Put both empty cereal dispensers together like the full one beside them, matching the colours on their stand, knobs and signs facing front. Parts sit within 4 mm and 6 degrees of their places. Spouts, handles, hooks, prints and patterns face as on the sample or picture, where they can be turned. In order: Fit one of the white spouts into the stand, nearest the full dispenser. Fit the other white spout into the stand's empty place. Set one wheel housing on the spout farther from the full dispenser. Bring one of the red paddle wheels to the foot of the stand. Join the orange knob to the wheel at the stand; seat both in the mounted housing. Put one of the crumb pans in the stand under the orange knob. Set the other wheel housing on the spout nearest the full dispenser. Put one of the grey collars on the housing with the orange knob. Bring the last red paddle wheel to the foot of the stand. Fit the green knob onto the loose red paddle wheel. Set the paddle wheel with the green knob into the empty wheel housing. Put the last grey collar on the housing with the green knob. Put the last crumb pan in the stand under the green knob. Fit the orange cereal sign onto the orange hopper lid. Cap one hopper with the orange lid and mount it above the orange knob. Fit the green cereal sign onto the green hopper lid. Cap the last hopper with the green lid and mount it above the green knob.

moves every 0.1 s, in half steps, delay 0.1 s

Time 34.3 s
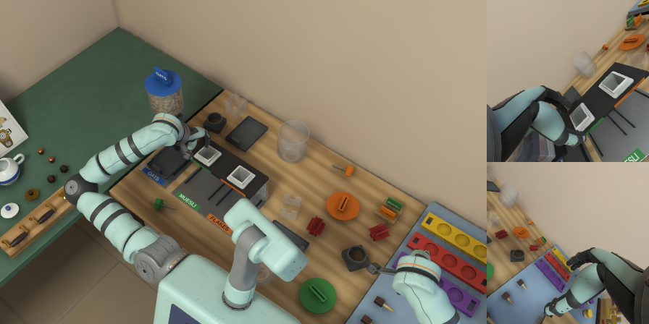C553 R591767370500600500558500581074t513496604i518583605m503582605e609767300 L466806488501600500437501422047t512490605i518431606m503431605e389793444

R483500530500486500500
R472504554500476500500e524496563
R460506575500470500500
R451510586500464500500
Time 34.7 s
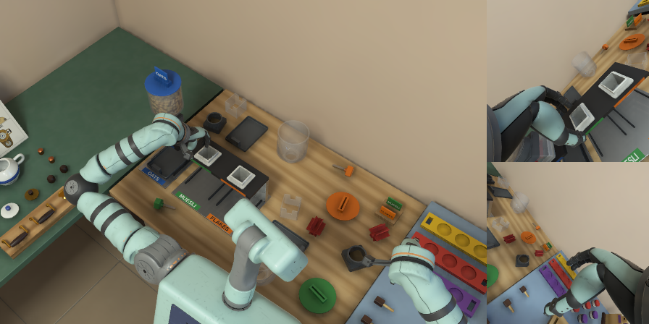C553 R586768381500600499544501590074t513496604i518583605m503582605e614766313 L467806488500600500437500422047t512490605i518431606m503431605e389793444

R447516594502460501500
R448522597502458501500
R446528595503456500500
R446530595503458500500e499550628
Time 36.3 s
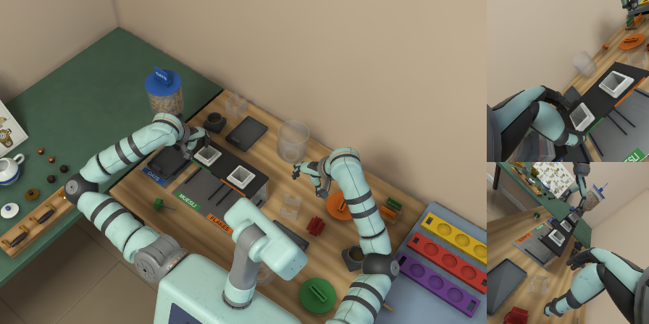C553 R543812461500600499425501566074t513496604i518583605m503582605e584813395 L466806489500600500437500422047t512490605i518431606m503431605e389794444

R474596548502458501500e453528516
R480600538503460500500e477510510
R489594527503464500500e481504508
R496584517503470500500e474512507
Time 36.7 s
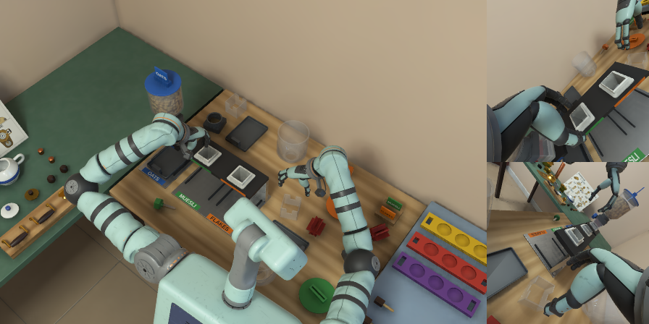C553 R538834470500600499408500540074t513496604i518583605m503582605e577817398 L467806489500600500437500422047t512490605i518431606m503431605e389794444

R498570509502474501500
R500550500502480501500
R500522497
hold
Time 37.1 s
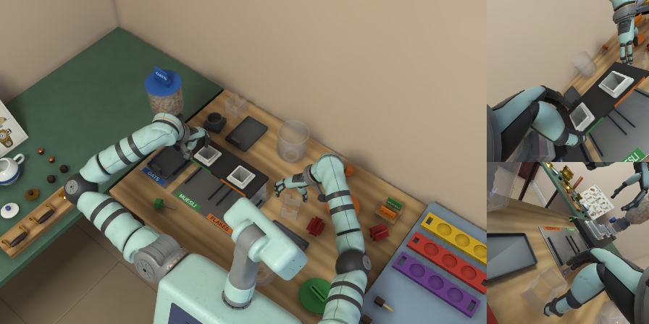C553 R538846472500600500403500526074t513496604i518583605m503582605e573819399 L466806489500600500437500422047t512490605i518431606m503431605e389793444

R501498496
hold
R500506497
R498526499
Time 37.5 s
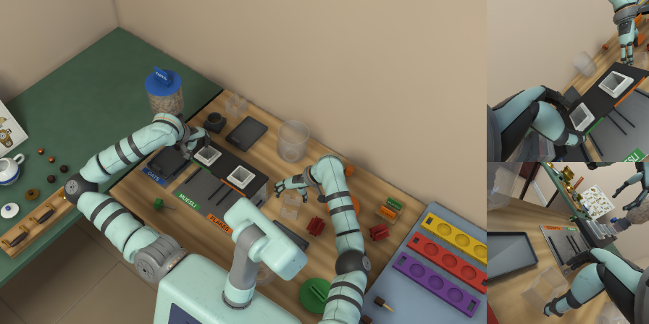C553 R538847472500600500404500526074t513496604i518583605m503582605e573820399 L467806489500600500437500422047t512490605i518431606m503431605e389793444

R498542499
R500542497
R501530496
R501512496
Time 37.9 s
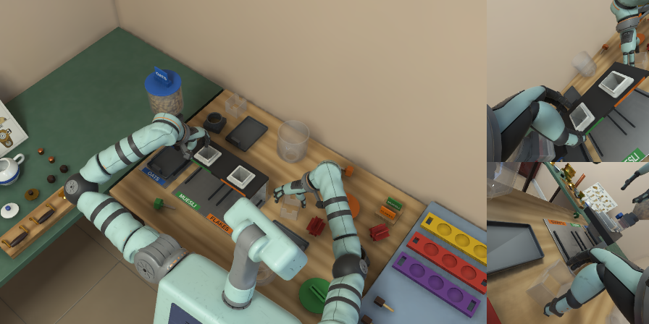C553 R538856472500600500404500526074t513496604i518583605m503582605e571824398 L467806489500600500437500422047t512490605i518431606m503431605e389793444

hold
hold
Rt500505500i500495500m500496500
Rt500506500i500494500m500495500
Rt500506500i500494500m500495500
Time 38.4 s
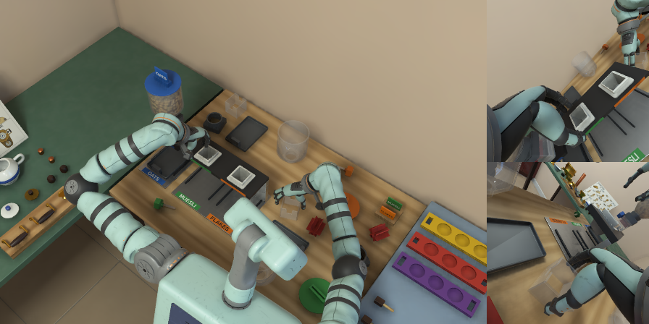C553 R538856472500600500404500526067t513500604i518579605m504580605e571824397 L467806489500600500437500422047t512490605i518431606m503431605e389793444

Rt500505500i500494500m500495500
Rt500506500i500494500m500495500
Ri500494500m500495500
Rt500502500i500499500m500495500
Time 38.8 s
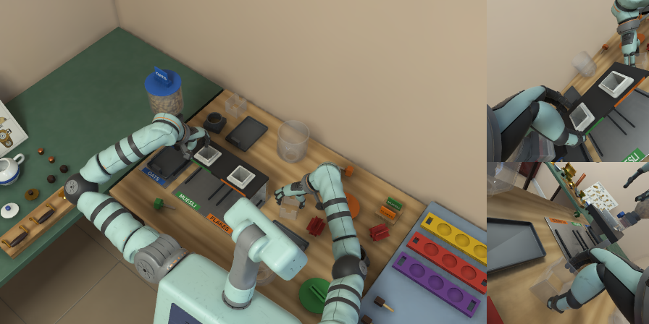C553 R538856472500600500404500526056t513505604i518573605m504573605e571824397 L467806489500600500437500422047t512490605i518431606m503431605e389793444

Rt500500501m500495500
Rt500503500i500498500m500499500
Rt500508500i500495500
Rt500513499i500492500m500499499
Rt500513500m500497500
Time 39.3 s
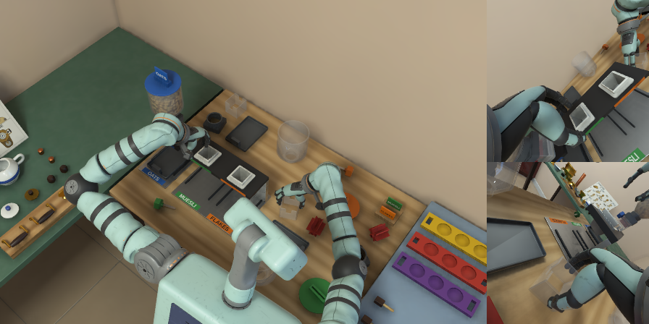C553 R538856472500600500404500526055t513506604i518572605m504573605e571824398 L467806489500600500437500422047t512490605i518431606m503431605e389793444

Ri500491500m500496500
Rm500495500
hold
Rt501512499m500496499
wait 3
R502496494
hold
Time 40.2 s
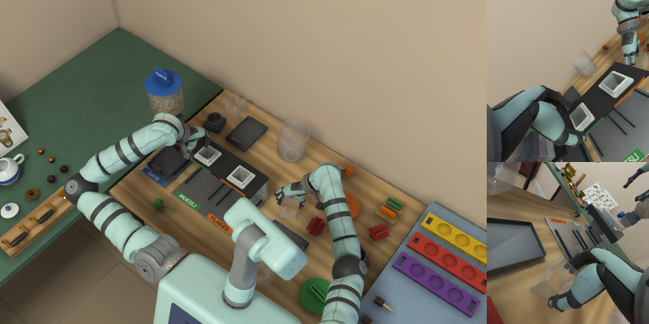C553 R538856472500600500404500526054t512506604i518571605m504572605e571825397 L467806489500600500437500422047t512490605i518431606m503431605e389793444

hold
hold
E504498
E522491
E550478
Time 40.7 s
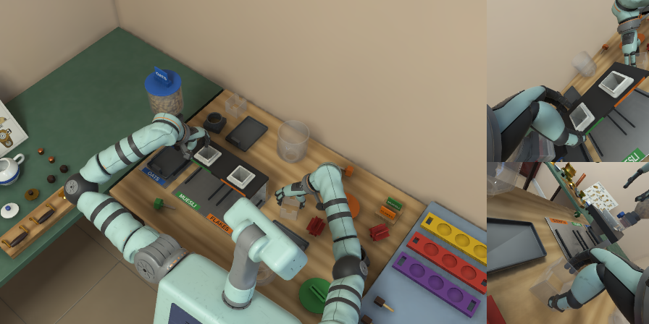C553 R538856472500600500404500526054t512506604i518571605m504572605e571825397 L467806489500600500437500422047t512490605i518431606m503431605e389793444

E582464
E611451
E633442
E646437
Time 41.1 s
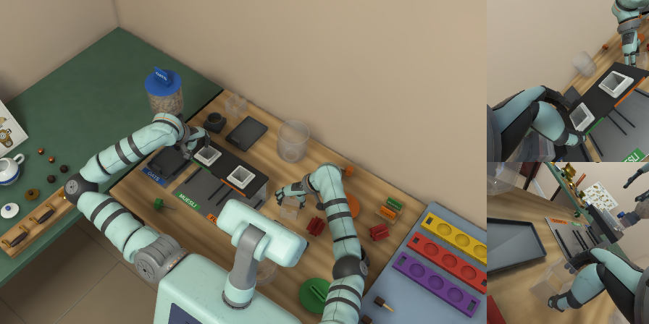C553 R538856472500600500404500526054t512506604i518571605m504572605e571825397 L467806489500600500437500422047t512490605i518431606m503431605e389793444

E648436
E639439
Rt502512500i499492500 E620447
E593459
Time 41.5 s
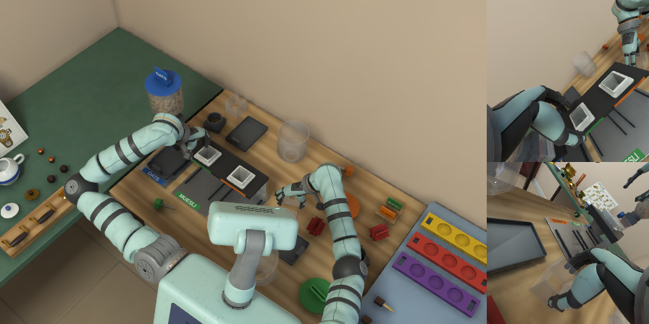C553 R538856472500600500404500526054t513506604i518571605m504572605e571825397 L466806489500600500437500422047t512490605i518431606m503431605e389793444

E559474
hold
hold
hold
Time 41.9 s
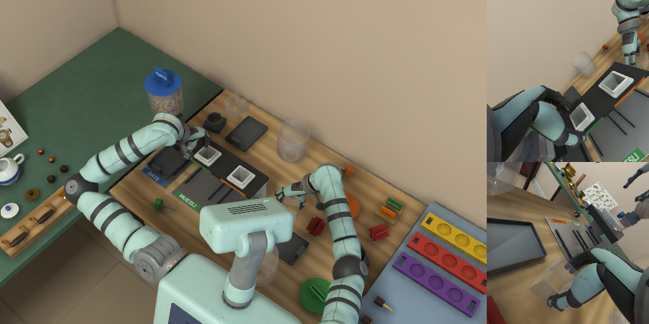C553 R538856472500600500404500526054t514506605i517572606m503572605e571825397 L467806489500600500437500422047t512490605i518431606m503431605e389793444

hold
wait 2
R501470496500502500500
R501442496500506500500
R500418496500512500500t499512499m500497500
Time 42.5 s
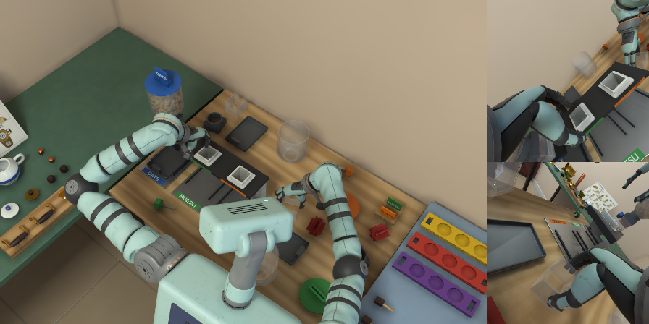C553 R538852472500600500404500528054t514506605i517572606m503572605e573822398 L467806489500600500437500422047t512490605i518431606m503431605e389793444

R500404496500516500500
R501402496500518500500
R501406498500516500500
R499418497500514500500
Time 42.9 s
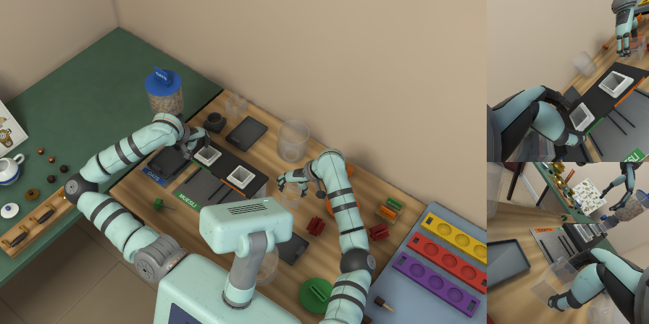C553 R538832472500600500408500539054t512506604i517572606m503573605e577813399 L467806489500600500437500422047t512490605i518431606m503431605e389793444

R500436496500512500500
R501462496
hold
hold
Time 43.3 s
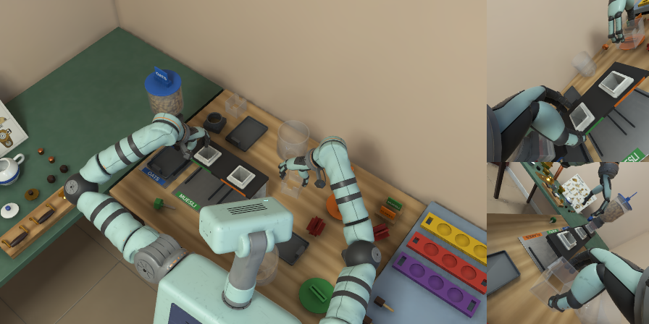C553 R538821472500600500411500545054t512506604i517572606m503573605e578808400 L466806489500600500437500422047t512490605i518431606m503431605e389793444

hold
R500472496500512500500
R501452496500522500500
R501464496
